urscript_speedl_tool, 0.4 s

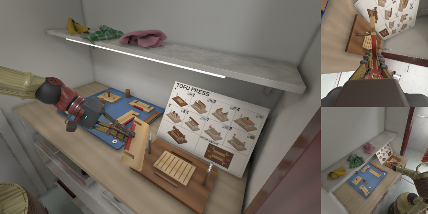R -91 376 407, 83 56 -5, 56 -83 -3, 11. Base. Camera 554, 3 52 85, 100 -6 0

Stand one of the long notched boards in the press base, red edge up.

speedl(in_tool([0.017, 0.165, -0.003, 0.37, 0.13, -0.42]), a=5)
rq_move(254)
set_base([0.000, 0.000, 0.000])
